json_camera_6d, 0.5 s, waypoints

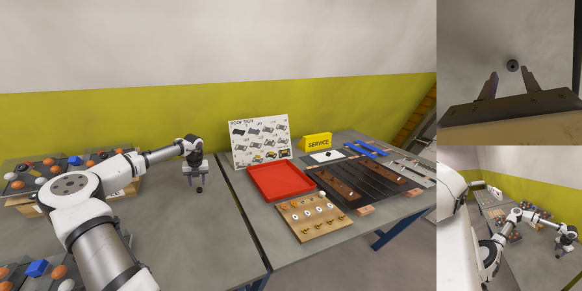R -102 180 701, -1 85 53, 99 -7 12, 49. Base. Camera 581, 0 -85 -53
{"arm": {"position": [-0.102, 0.180, 0.701], "rotation": [-0.142, -0.524, 0.840, 0.990, -0.069, 0.124], "gripper": 0.049}, "base": [0.000, 0.000, 0.000]}

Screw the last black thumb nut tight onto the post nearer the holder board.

{"arm": {"position": [-0.096, 0.185, 0.705], "rotation": [-0.159, -0.530, 0.833, 0.987, -0.080, 0.138], "gripper": 0.049}, "base": [0.000, 0.000, 0.000]}
